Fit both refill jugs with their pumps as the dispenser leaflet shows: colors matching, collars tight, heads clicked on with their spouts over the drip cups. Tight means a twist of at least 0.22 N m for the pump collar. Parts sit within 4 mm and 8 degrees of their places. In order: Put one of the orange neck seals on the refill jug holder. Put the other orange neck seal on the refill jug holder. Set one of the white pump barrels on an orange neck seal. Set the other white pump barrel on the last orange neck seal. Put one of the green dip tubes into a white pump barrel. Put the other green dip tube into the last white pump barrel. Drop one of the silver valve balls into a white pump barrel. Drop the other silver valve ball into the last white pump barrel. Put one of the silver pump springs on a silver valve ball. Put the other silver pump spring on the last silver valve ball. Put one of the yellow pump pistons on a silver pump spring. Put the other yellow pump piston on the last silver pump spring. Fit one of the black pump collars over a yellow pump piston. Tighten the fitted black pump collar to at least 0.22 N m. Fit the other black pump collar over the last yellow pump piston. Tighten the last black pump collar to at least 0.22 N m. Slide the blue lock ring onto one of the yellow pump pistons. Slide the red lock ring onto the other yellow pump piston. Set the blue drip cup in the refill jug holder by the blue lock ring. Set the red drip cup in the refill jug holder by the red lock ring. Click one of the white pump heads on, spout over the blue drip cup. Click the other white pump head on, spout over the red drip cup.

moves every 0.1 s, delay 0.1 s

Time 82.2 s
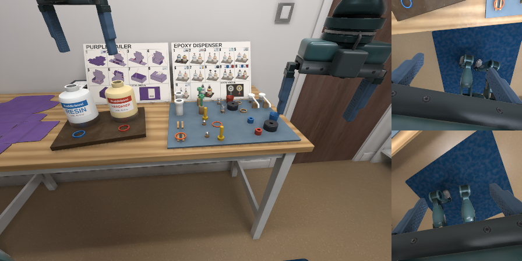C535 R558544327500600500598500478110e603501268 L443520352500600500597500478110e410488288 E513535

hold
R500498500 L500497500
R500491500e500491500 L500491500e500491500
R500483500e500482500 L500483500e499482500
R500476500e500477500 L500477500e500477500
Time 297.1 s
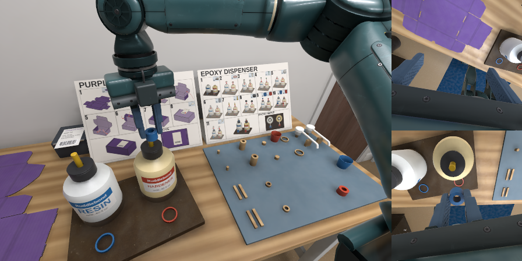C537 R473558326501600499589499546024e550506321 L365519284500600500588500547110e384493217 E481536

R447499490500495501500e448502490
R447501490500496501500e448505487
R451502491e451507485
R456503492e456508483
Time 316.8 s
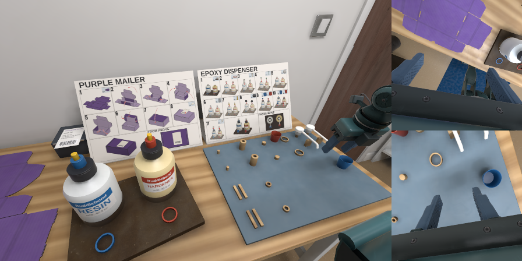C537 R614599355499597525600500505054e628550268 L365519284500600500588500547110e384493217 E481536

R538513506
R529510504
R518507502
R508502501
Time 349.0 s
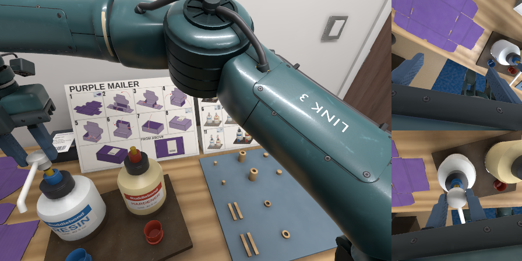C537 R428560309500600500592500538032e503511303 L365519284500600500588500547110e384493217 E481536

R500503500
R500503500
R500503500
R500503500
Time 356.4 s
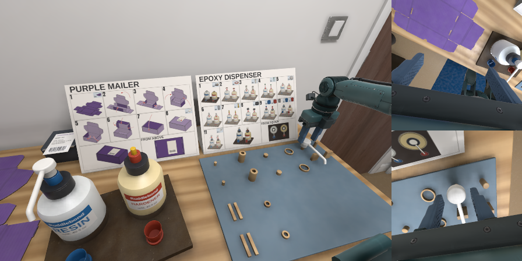C537 R607610381501600502597499522047e608539306 L365520284500600500588500547110e384493217 E481536

R500505500
hold
hold
R500500500500500500479
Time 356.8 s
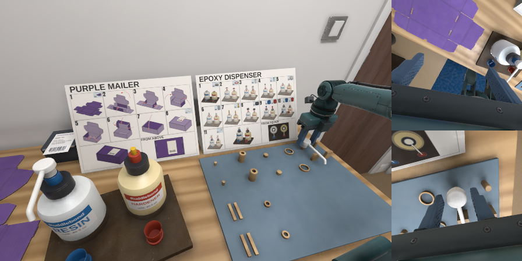C537 R607612381501600502598499522047e608540307 L365520284500600500588500547110e384493217 E481536

hold
R500501500
hold
hold
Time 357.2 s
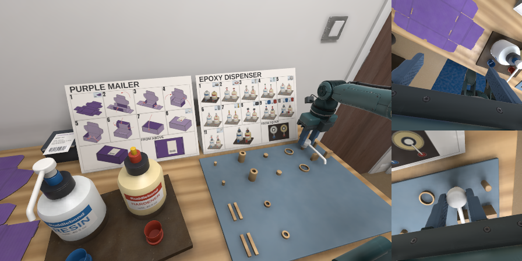C537 R607612381501600502598499522032e608540307 L365520284500600500588500547110e384493217 E481536

hold
R500487500
R499472499500500500490
R496460498
R490457496
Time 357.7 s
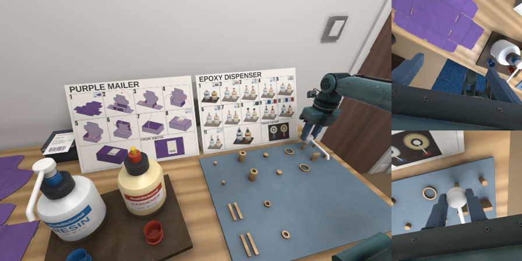C537 R607605381501600502598499522032e609539306 L365520284500600500588500547110e384493217 E481536

R476463490499499500500e505486492
R462472484499498500500
R455479481499498500500
R453482480499498500500
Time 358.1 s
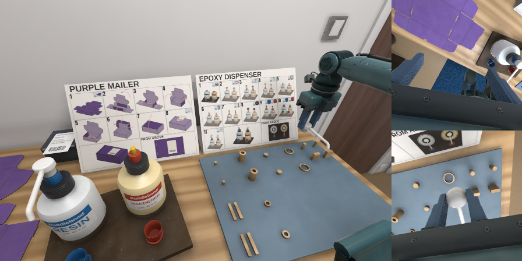C537 R592588375501600502597499524032e612533302 L365519284500600500588500547110e384493217 E481536

R453484480499498500500
R452484480499498500500
R451485480499498501500e494491505
R452485480499498501500e492489507
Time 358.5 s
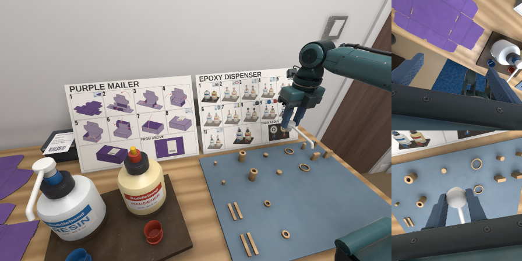C537 R571581366501600501596499527032e611530302 L365519284500600500588500547110e384493217 E481536

R452485480e489490510
R452485481499498500500e486489512
R452485481e483486513
R452484480500498501500
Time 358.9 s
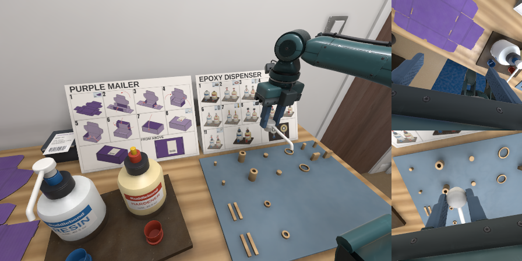C537 R550575358501600501596499529032e605525307 L365519284500600500588500547110e384493217 E481536

R452484480500498501500
R452484480499498500500
R453485480499498500500
R453485481e471482513
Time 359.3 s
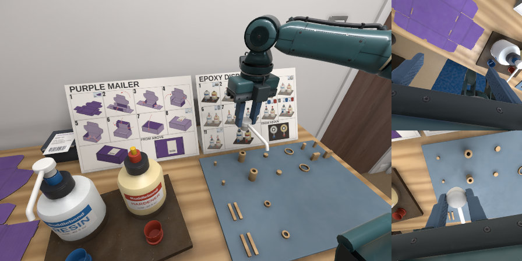C537 R529568349501600500595499532032e594519314 L365519284500600500588500547110e384493217 E481536

R453484481500498501500e468481512
R452485481e465483511
R452486481499498500500e463484510
R452486480499498500500
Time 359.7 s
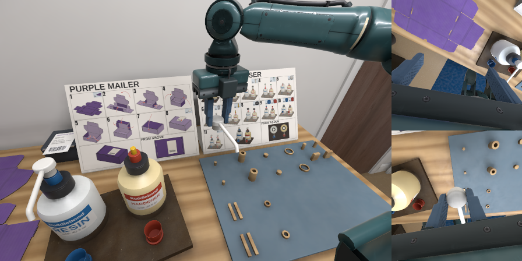C537 R508561341501600500594499534032e579511319 L365519284500600500588500547110e384493217 E481536

R452488480500498501500
R451492480500498501500
R451495480e455489502
R451497480500498500500e455490500
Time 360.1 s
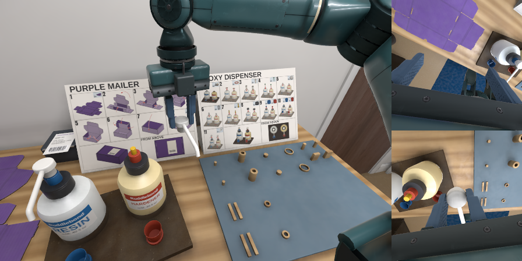C537 R487557332500600500593500537032e560506321 L365519284500600500588500547110e384493217 E481536

R454499482e458495499
R459501484e462498498
R468503487e470499497
R477504490e479500497
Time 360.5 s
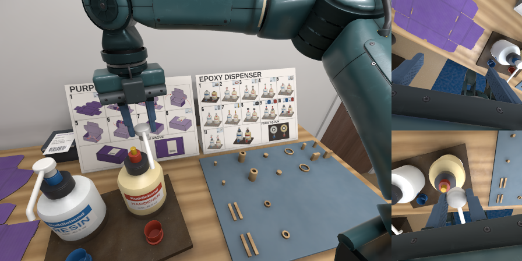C537 R470557325501600500592500538032e546505320 L365520284500600500588500547110e384493217 E481536

R488503494
R496501498
hold
hold
R500501501
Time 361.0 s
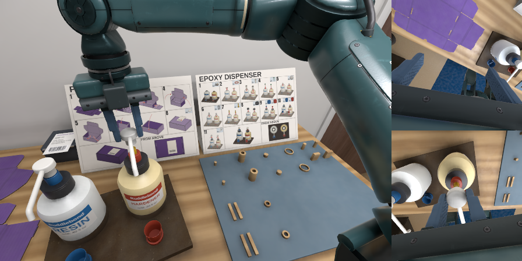C537 R466558323500600500593500538032e540505319 L365519284500600500588500547110e384493217 E481536

R500503501
R499504501
R499505501
R500505500
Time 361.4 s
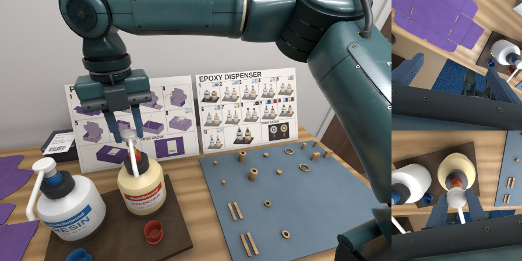C537 R465559323500600500593500538032e540505320 L365519284500600500588500547110e384493217 E481536

R501505500
R500504500
R500503500
R500503500
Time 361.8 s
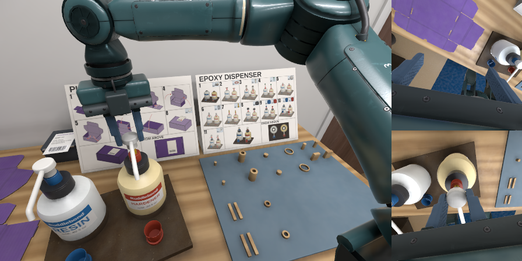C537 R465561323500600500592500538032e540506320 L365519284500600500588500547110e384493217 E481536

R500503501
R500503500
R500502500
R500502500
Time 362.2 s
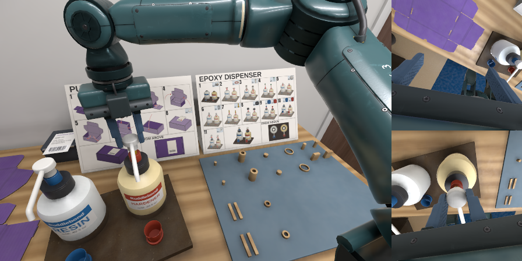C537 R465562323500600500592500538032e540507320 L365519284500600500588500547110e384493217 E481536

hold
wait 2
R500503500
R500505500
R500506500
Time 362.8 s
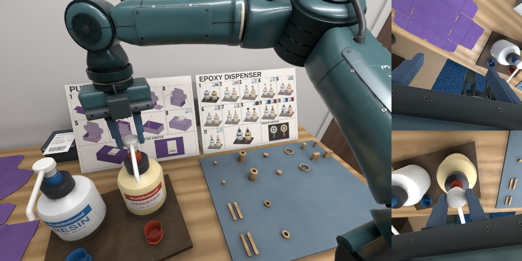C537 R465563324500600500592500538032e540507321 L365519284500600500588500547110e384493217 E481536

R500507500
R500507500
R501508500
R501509500
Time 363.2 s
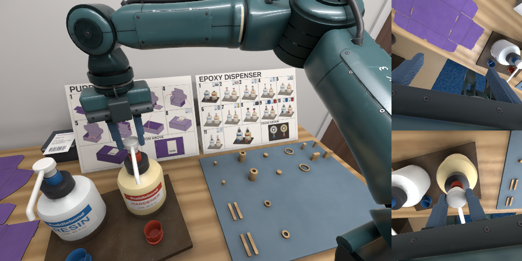C537 R465564324500600500592500538032e540508321 L365519284500600500588500547110e384493217 E481536

R500510500
hold
hold
hold
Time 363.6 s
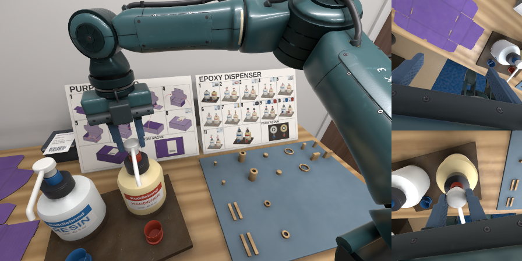C537 R465565324500600500592500538032e540509321 L365519284500600500588500547110e384493217 E481536

R500502500
R500500500499500500512
R500499500
hold
hold
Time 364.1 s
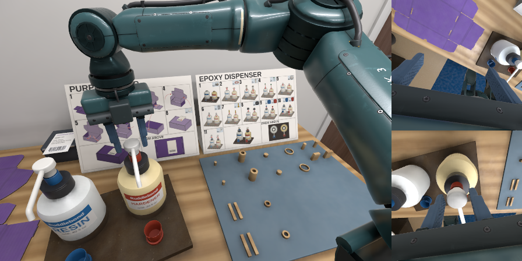C537 R465565323500600499592500538044e540509321 L365519284500600500588500547110e384493217 E481536

R500497501
R500487501
R502476500e502487494
R513472498
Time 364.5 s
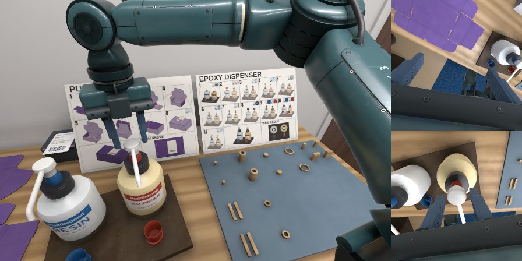C537 R465561324500600499593501538044e540508321 L365519284500600500588500547110e384493217 E481536

R526473498
R539480499
R547486499
R550490498e548497495
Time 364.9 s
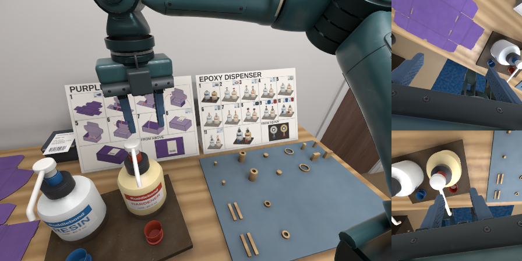C537 R481551323499600500593501538044e556503319 L365520284500600500588500547110e384493217 E481536

R549490497
R546491498
R541492498
R533493499
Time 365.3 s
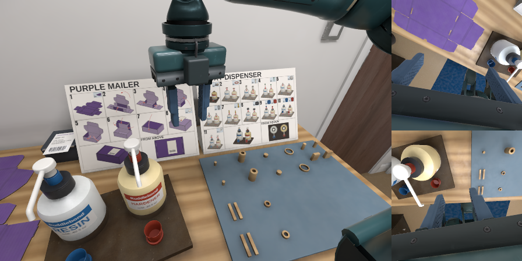C537 R499547322499600500593501538044e571503317 L365519284500600500588500547110e384493217 E481536

R525495499
R514498499500500499500
hold
hold
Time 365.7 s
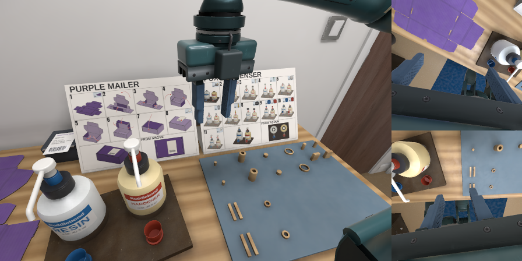C537 R508545322500600499593501538044e581505314 L365519284500600500588500547110e384493217 E481536

hold
hold
hold
hold
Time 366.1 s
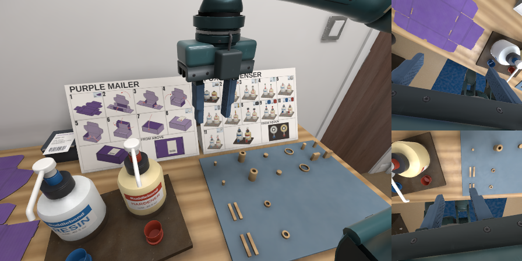C537 R508545322500600499593500538044e581505314 L365519284500600500588500547110e384493217 E481536

hold
hold
hold
hold
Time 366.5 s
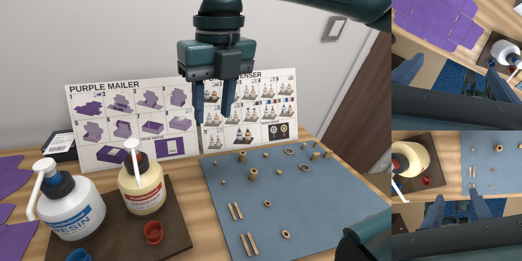C537 R508545322500600499593500538044e581505314 L365519284500600500588500547110e384493217 E481536

done
